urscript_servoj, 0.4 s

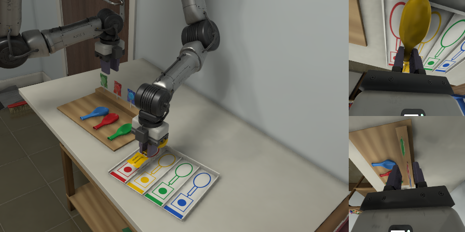R joints -15 11 -85 116 -14 -103 73, -16 44 940, 0 0 -100, -15 99 0, 30. L joints 29 5 -77 78 30 -81 -5, 348 -53 857, -1 0 -100, 97 26 0, 17. Torso joints 575. Base. Camera 894 -518 1470, -58 59 -56, 66 75 11
servoj([-0.2545, 0.1997, -1.4841, 2.0182, -0.2433, -1.7934, 1.2741]) # right
rq_move(174) # right
servoj([0.5042, 0.0939, -1.3392, 1.3577, 0.5203, -1.4186, -0.0942]) # left
rq_move(209) # left
set_torso([0.575])
set_base([0.000, 0.000, 0.0000])

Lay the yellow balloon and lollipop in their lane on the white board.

servoj([-0.2618, 0.1997, -1.4902, 2.0159, -0.2480, -1.7915, 1.2795]) # right
servoj([0.4966, 0.0967, -1.3426, 1.3664, 0.5177, -1.4209, -0.0881]) # left
rq_move(254) # left
set_base([0.044, 0.000, -0.0178])
